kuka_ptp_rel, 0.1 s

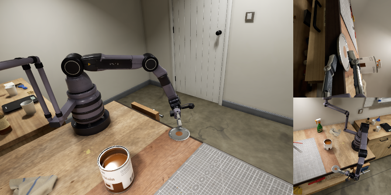R joints -13 93 67 105 -85 70, 469 -90 876, 0 -99 -17, 0 -17 99, 24. Camera 373 -790 1418, -6 88 -46, 99 1 -11

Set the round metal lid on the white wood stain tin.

PTP_REL {A1 0.09, A2 0.08, A3 0.13, A4 -0.10, A5 0.08, A6 0.19}
